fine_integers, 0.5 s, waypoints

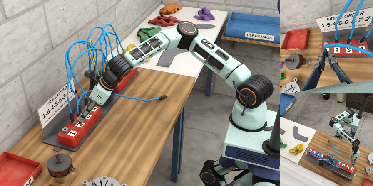R 647 275 148, 55 20 -81, 24 -97 -8, 13. Base. Camera 52 1094 924, 32 -76 -56, -93 -38 -2
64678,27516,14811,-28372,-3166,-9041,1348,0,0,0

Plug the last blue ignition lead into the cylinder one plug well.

70515,28490,13650,-27353,-6539,-10102,0,8,-41,1
